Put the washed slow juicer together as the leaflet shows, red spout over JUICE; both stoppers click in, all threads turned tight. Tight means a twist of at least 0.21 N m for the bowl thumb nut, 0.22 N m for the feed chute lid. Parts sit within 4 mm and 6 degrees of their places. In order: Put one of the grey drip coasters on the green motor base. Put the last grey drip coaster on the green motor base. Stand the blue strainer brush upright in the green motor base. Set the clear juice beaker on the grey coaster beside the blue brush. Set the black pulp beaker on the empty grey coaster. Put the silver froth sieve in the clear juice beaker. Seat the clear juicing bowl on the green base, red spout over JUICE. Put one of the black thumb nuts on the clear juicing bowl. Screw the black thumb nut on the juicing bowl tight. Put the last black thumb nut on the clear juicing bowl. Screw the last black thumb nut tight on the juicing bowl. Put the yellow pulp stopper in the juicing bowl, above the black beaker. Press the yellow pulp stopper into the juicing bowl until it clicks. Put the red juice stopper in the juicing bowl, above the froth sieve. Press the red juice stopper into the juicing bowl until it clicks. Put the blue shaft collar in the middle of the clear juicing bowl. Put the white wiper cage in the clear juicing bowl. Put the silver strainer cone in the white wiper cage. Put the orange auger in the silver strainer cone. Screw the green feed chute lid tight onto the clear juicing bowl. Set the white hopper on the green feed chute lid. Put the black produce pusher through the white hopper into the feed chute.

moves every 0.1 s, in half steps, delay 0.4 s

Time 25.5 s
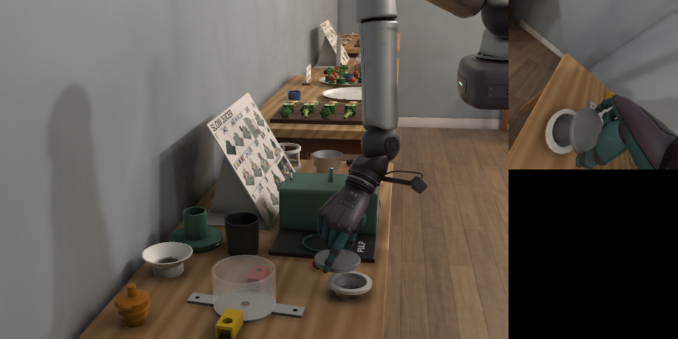C518 R536633522478597513446499416057t515498625i515596626m506545563r490542557l478542551e559497560

R498524636500534500500
R500528630500532500500
R499534610500526500500
R501538582500520500500
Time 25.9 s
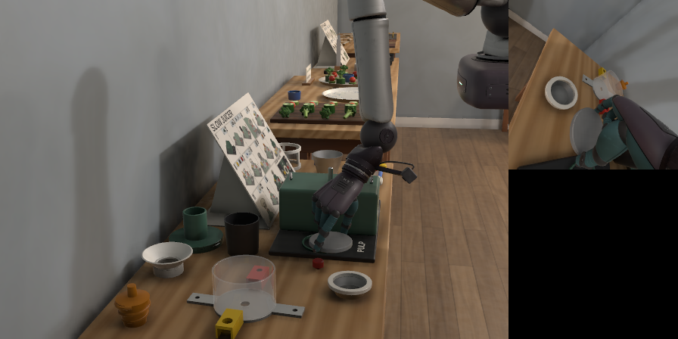C518 R535634544481597517432500427057t515498625i515596626m506545563r490542556l478542551e556497572

R502528550
R501516526
hold
hold
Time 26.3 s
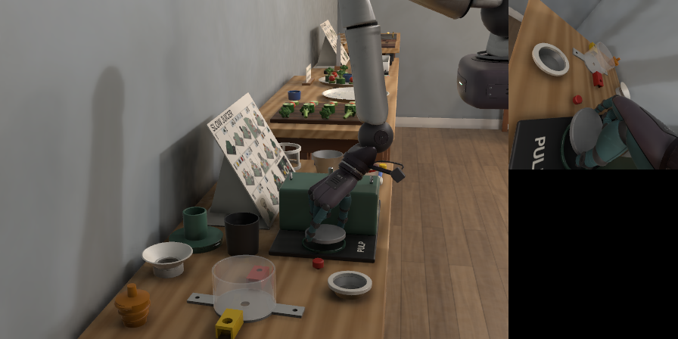C518 R535639563485597520420500440057t515498625i515596626m506545563r490542556l478542551e553501584

hold
R502500500504500504500
R502502500510500508500
R502504500512500510500
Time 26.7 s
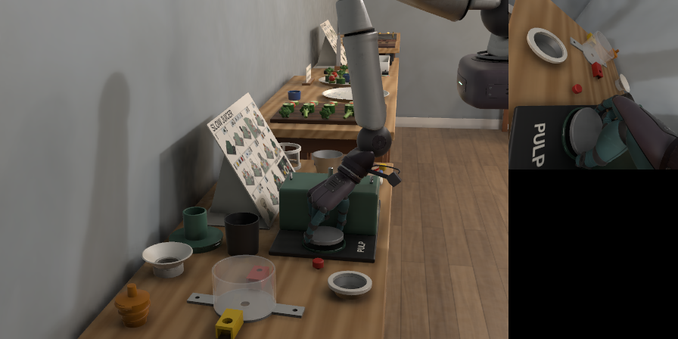C518 R535642568485597521418500442057t515498625i515596626m506545563r490542556l478542551e552505587

R502506502514500512500
R500506504514500512500
R500506504512500512500
R500506502510500508500t499515501r499501500
R502506500
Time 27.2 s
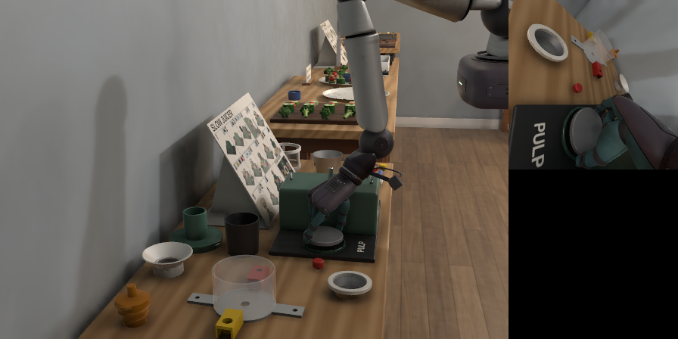C518 R535642568483595524418500442057t515498625i515596626m506545563r490542556l478542551e552506584

R506504496502500502500
R510502492
R508502492498500500500
R506504496496500498500
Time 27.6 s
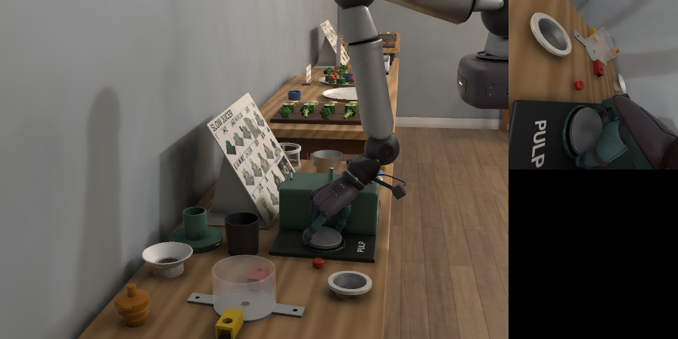C518 R534643569477592531418499442057t515498625i515596626m506545563r490542556l478542551e552509578

R502506500494500496500
R500504504492500494500
hold
Rt502515502i501485502
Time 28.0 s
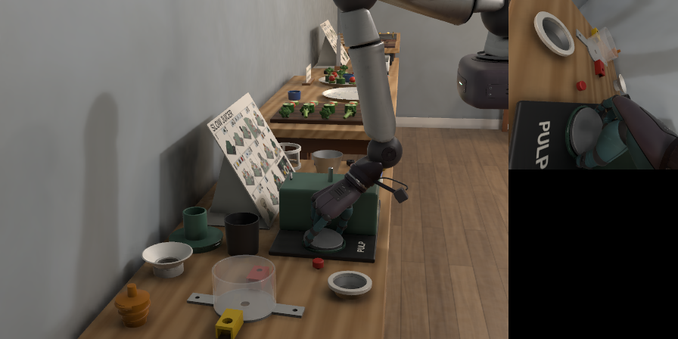C518 R535644568477592532418499442057t514498625i515596626m506545563r490543556l478542551e552510576

R502502502498500498500
hold
hold
hold
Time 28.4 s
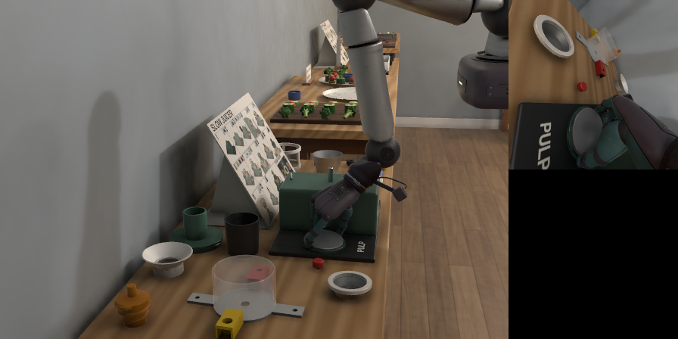C518 R535645567479593529418499442057t513498624i515596626m506545563r490543556l478542551e551510579

Rt501507501i500493501
Rt500500499i500499500
Rt500498500i500502500
Rt500496500i500504500
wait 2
Rt501499500i501500500
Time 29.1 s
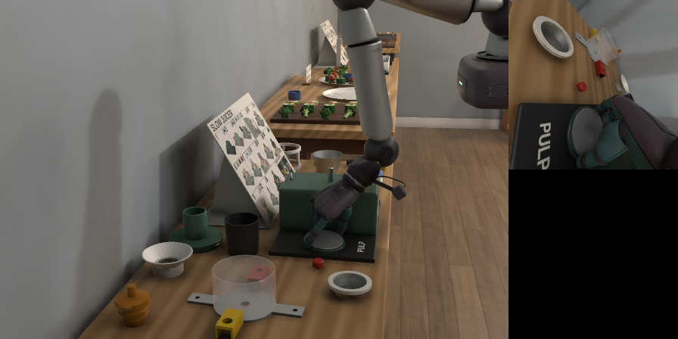C518 R535645567480594528418499443059t513497625i514596626m506545563r490543556l478542551e551509579

Rt501500500i501500500
R502480502
R502446502
R500406500m500500501r500500501l500500501
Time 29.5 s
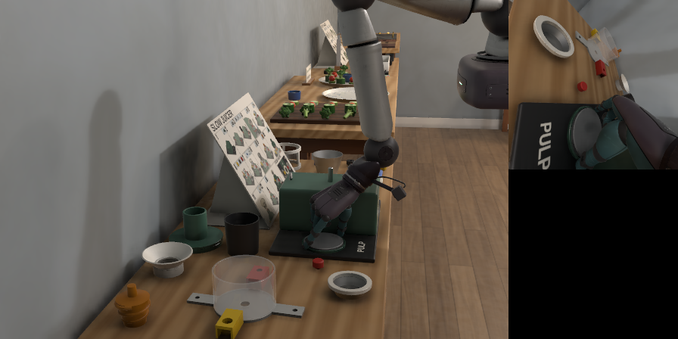C518 R535645567480594528418499442065t513492624i514601625m506545563r490543556l478542551e551510580

R502378500t501499500i500501500m500499505r500498503l501498503
R504368506500502500500i500502500m500498507r500499503l501498505
R510376516498504500500t501498500m500499507r500498506l500499503
R513402520m500500506l500500502
R510442516t501499500m500501504r500500504l500500502
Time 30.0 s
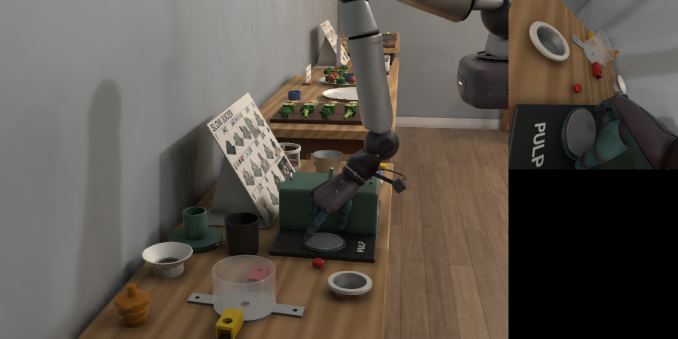C518 R535639568480594528418499442065t513493624i515601625m506545563r490543556l478542551e552503580

R506474510r500500502
Rm500500502r500500502
Rm500500501r500500502l501500502
R502498502r500500502
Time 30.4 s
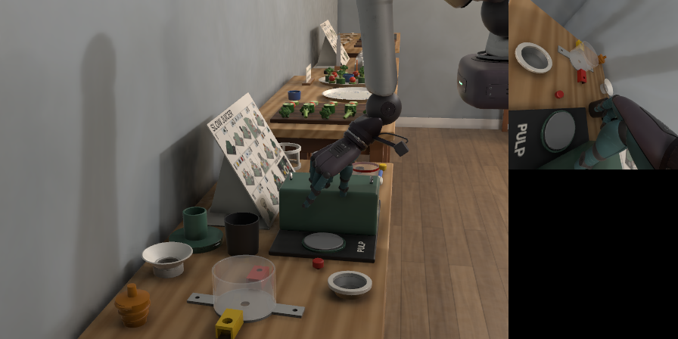C518 R536619569480594528417499444066t514491624i515601625m506543571r490541562l478540555e560483582

Re500502506
Ri501503499m500500504l500500501
Rt500499500i504504499m499504522l500499501
Rt500498499i507505499m499527543
Rt500498499i507505499m500552545
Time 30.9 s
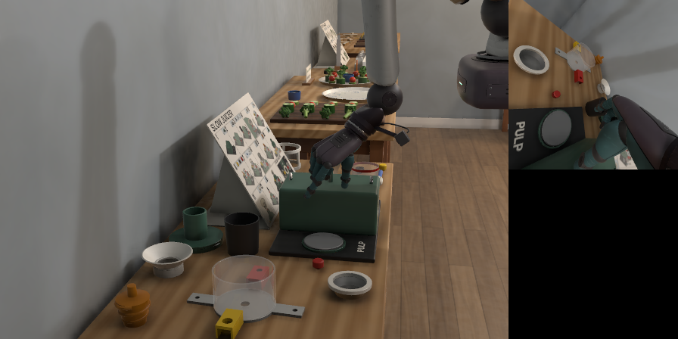C518 R536616570480594527417499444067t515490624i515601625m506543574r490541566l479540558e562480583

Rm501556528
Rm501537508
Rm501518500
hold
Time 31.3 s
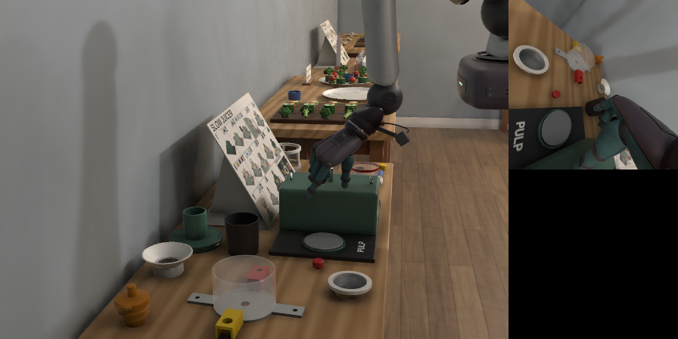C518 R536616570480594527417499444071t515489623i519602625m505548598r490541566l478539559e562480584

hold
Rt500499500
hold
R504486504500502500500t500515502i500491501m500491500
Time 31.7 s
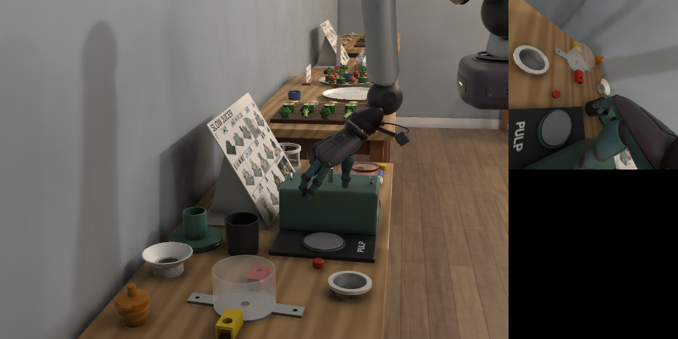C518 R536616570480594527417499444096t515489623i523606624m506603625r490541566l478539560e562480584

R506456512t500517502i500488501m500488500
R515434530498506502500i500487501m500489500
R534438567494514502500t500509500i500489500m500488500
R551458600490522504500t500509500i500489500m500488500
R562480624488528502500t500511500i500490500m500488500
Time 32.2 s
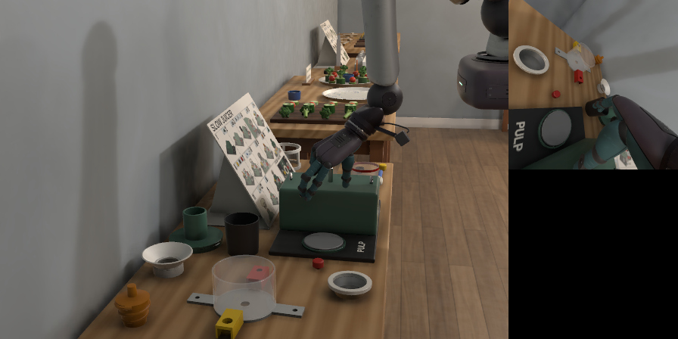C518 R536616570480594528417499444096t515490624i523604625m506605625r490541566l478539560e562479584

R564494632488530502500t500510500i500489500m500488500
R566500634488530502500t500509500i500490500m500489500
R568502634488530504500t501507499i500495500m500495499r500500499l501500499
R568506636488530504500t500500499i500497500m500497500r500499500l501500500
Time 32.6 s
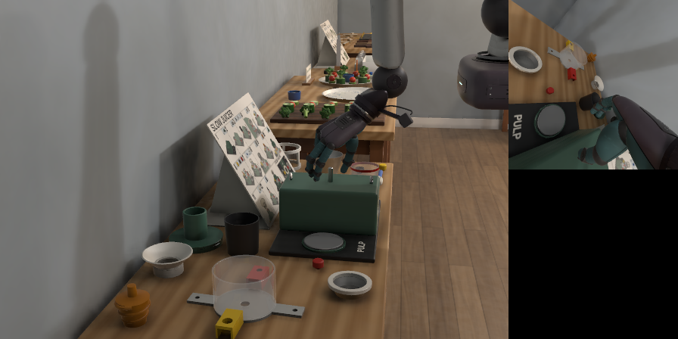C518 R540607578481594527414497449065t515508625i523587626m506588626r490541566l478539560e567471590

R568510636488530504500t501510498i500493499m500494499r500500499
R568514634488530502500t502526493i499485497m499485496r500500497l500501498
R568520634490530502500t499500500i501500500m500500501r501500500l500500501
R566524632490530504500i501505501m500505501r500500501l500500501
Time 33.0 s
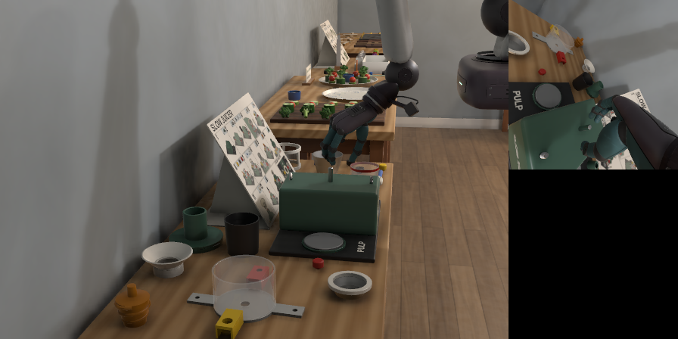C518 R550606599483596523407492464041t515519625i523575626m506575625r490541566l478539559e569472608

R568530632490528504500e562536614
R566534630488528504500t500493501i500503500e565538606
R566538630488528502500
R566542628488528502500
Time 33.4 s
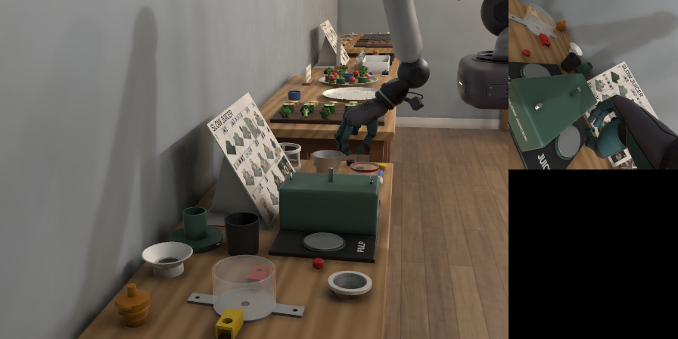C518 R561608621485597519402489481015t516536621i523565624m506565623r490540564l479539558e575476628

R566544628490528502500
R564546626490528502500
R564550624490528502500
R562558620490528502500
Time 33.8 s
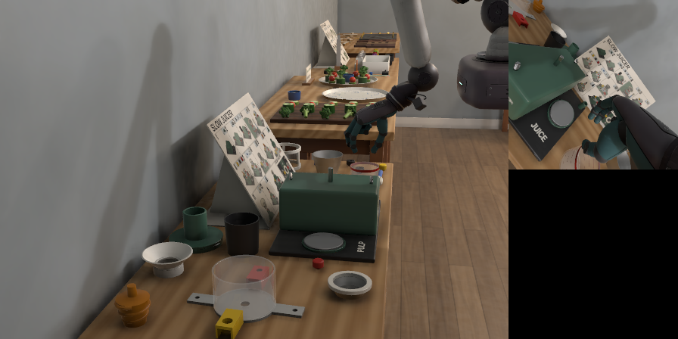C518 R571614642485598515401486498038t515520624i524573625m506574625r490540566l479539560e585482645

R553566604492524504500
R538580573494518502500
R523578541
R510556516
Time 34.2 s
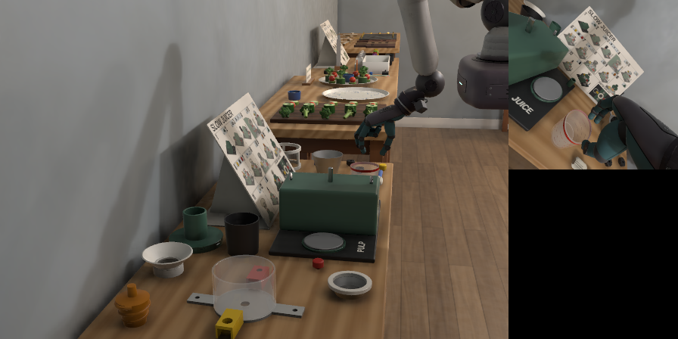C518 R581621662486598512402485514039t515520624i524573625m506574625r490540566l479539560e595490657

hold
hold
hold
hold
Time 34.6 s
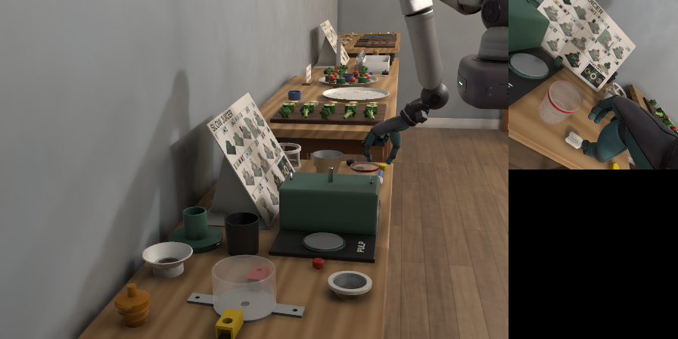C518 R588633676486599509405484525039t515520624i524573625m506574625r490540566l479539560e601502665

hold
hold
R500498496
hold
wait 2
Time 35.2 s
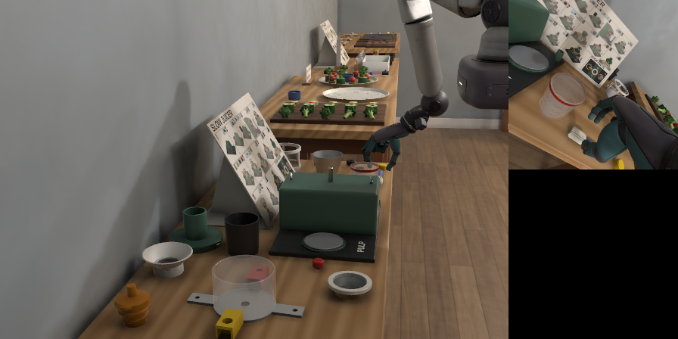C518 R588637677486599509405484526039t515520624i524573625m506574625r490540566l479539560e601505666

R502518496
R502538496
R502554496500502502500
R500556498
R500546498
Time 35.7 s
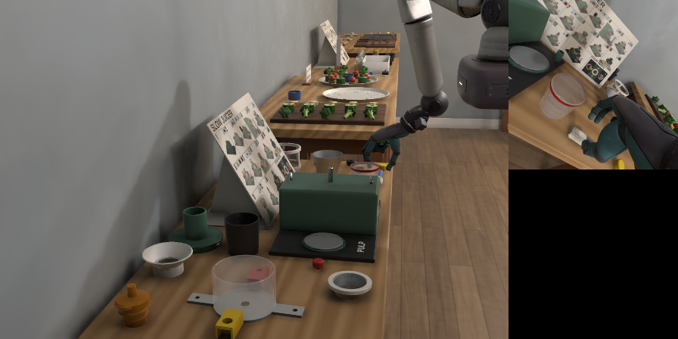C518 R588637676486599509405484526039t515520624i524573625m506574625r490540566l479539560e601505666

R500532498
R502518498
hold
hold
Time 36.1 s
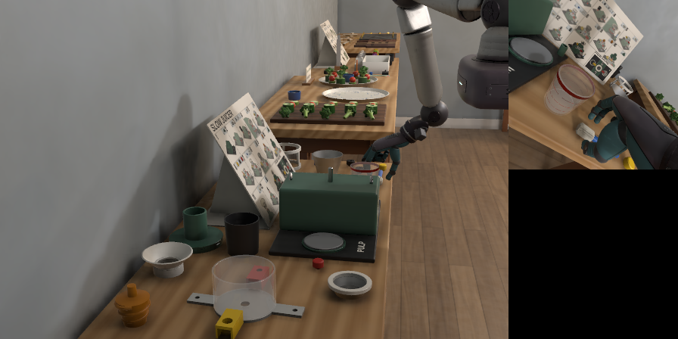C518 R588645676486599509405484527039t515520624i524573625m506574625r490540566l479539560e602513668

hold
R500504498t500504501i500496500m500495500
hold
Ri500496500
Rt500505500i500496500m500495500
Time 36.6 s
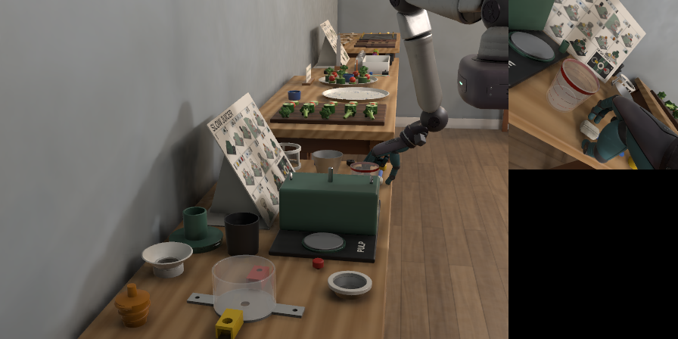C518 R588648676486599509405484527038t515521624i524573625m506574625r490540566l479539560e602516668

Rt500506499i500496500m500495500
Rt500507499i500496500m500495500
Rt500506500i500495500m500495500
Ri500495500m500495500
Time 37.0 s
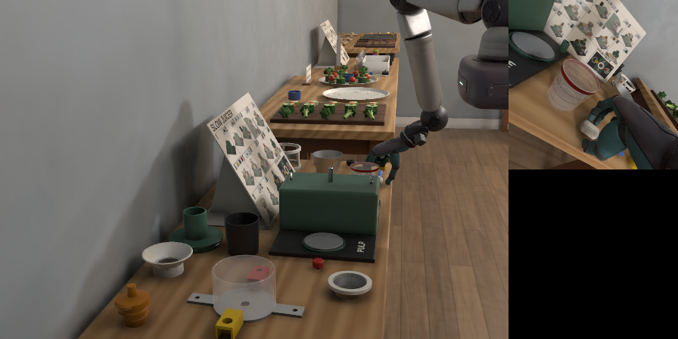C518 R588647676486599509405484527032t515522625i524569625m506569625r490540566l479539560e602516668

Rt500504500i500495500m501500500
Rt500501500i500499500m500499500
Rt501506499i499499500m500497499r500500499l500500499
Rt501510498i499497499m499494498r500500497l501500497
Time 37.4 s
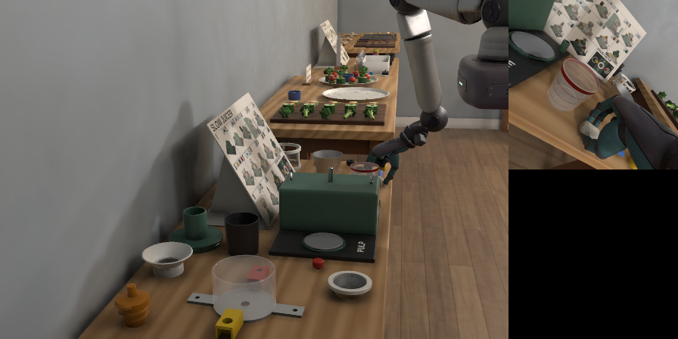C518 R588648676486599509405484527022t515527624i524564625m506563625r490540566l479539560e602516668

Rt501513496i499495498m500494497
Rr500500497
R500498498t501513497i499494498m500493498r500500497l501500497
R500466498t501512497i499493498
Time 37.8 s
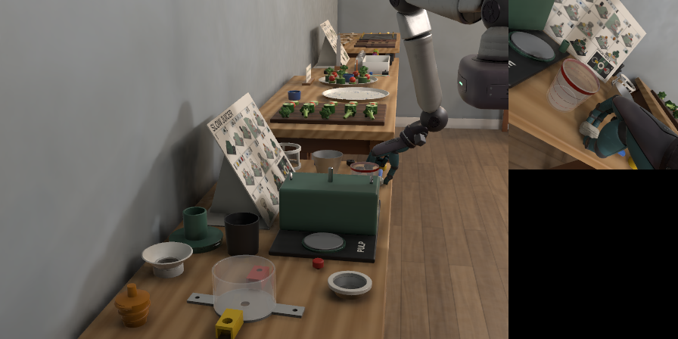C518 R588648676486599509405484527020t515527625i524563626m506562626r490540566l478539559e602516668

R498430498r500500497
R490396494494504506500r500500497l500500498
R482384487486508510500
R467402479477512519500
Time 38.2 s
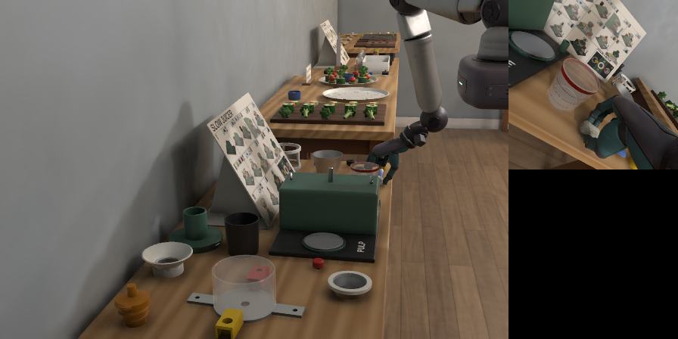C518 R588648676486599509405484527018t515529624i524563625m507562625r490540562l479539556e602517668

R457432473471516525500r500501498l500501498
R451458472467518529500
R449472470465520531500
R449476470465520531500
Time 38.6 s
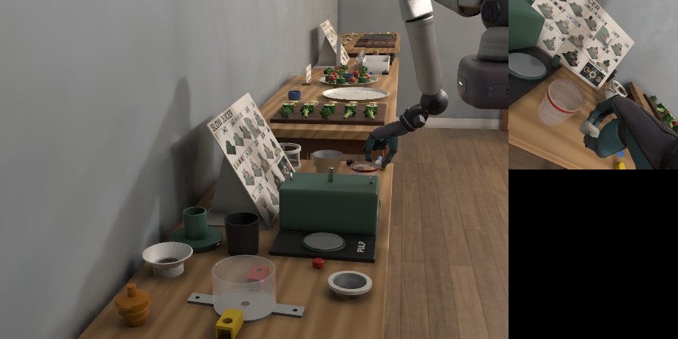C518 R586633675483598506406482530018t515529624i524562625m507562626r490540559l479539553e602504666

R447480470465520531500m499492496r499501499l500501499
R447480470465520531500
R447480470465520529500
R447480470465520529500m500493497r500502499l500501500
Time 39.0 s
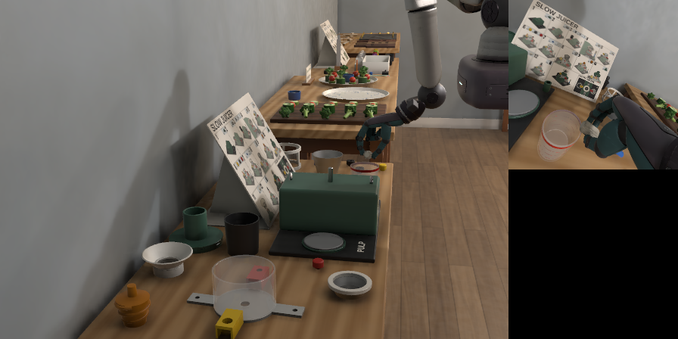C518 R578625670468594491413475543018t515529624i524562625m507562626r490541557l479540552e606498666

R447482468465520531500
R447482468465520531500
R447482468465520531500
R449480468465520531500
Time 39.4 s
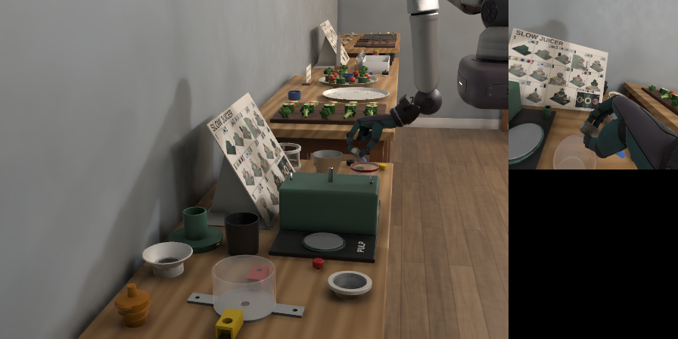C518 R568622665451584478424471557018t515529624i524562625m506562625r490542556l478541551e610501668

R449482466465520531500
R447482466465522531500
R447484466465522529500
R447482466465520529500
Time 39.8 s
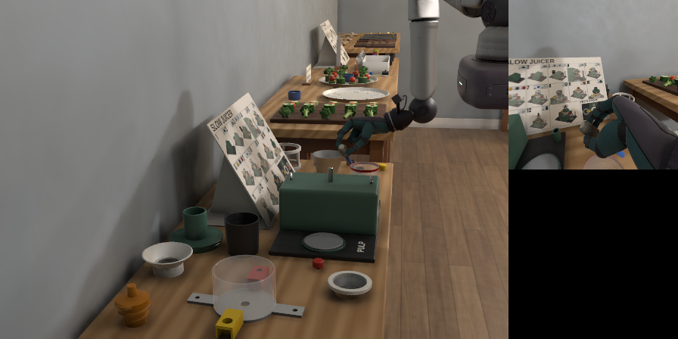C518 R559618660435569469436472571018t515529624i524562625m507562625r490543556l478542551e613506671

R447482466465520529500
R447482466465520531500
R447484464465520531500
R447484464465520531500
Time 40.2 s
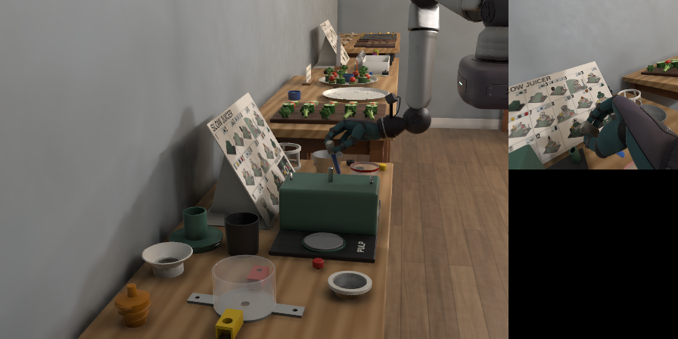C518 R549615654421551466449477583018t515529624i524562625m507562625r490543556l478542551e615513673

R447486464465520529500
R453498469471518525500
R463510475477514521500
R479512483
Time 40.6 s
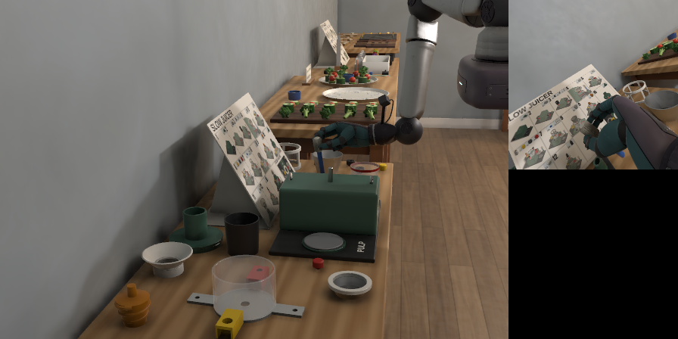C518 R540612649410530467462487592018t515529624i524562625m507562625r490543556l478542551e616523673

R492508490492504506500
hold
hold
hold
